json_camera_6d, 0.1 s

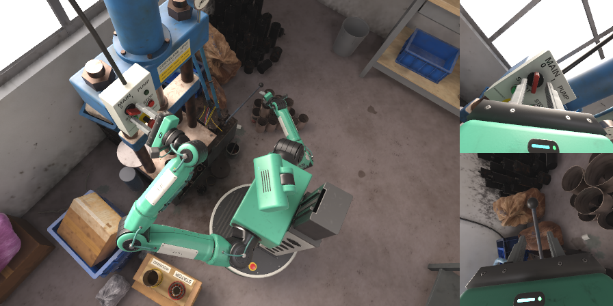R 224 -388 1926, -40 -47 79, 49 62 61, 45. L -274 -118 850, -81 -57 17, 46 -78 -43, 40. Base. Camera 2068, 7 -38 -92
{"right": {"position": [0.224, -0.388, 1.926], "rotation": [0.777, -0.629, 0.021, 0.487, 0.623, 0.612], "gripper": 0.045}, "left": {"position": [-0.274, -0.118, 0.850], "rotation": [-0.375, 0.266, -0.888, 0.459, -0.779, -0.427], "gripper": 0.040}, "base": [0.000, 0.000, 0.000]}

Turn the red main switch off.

{"right": {"position": [0.224, -0.388, 1.926], "rotation": [0.778, -0.628, 0.021, 0.487, 0.623, 0.613], "gripper": 0.045}, "left": {"position": [-0.245, -0.098, 0.844], "rotation": [-0.375, 0.267, -0.888, 0.459, -0.778, -0.428], "gripper": 0.040}, "base": [0.000, 0.000, 0.000]}
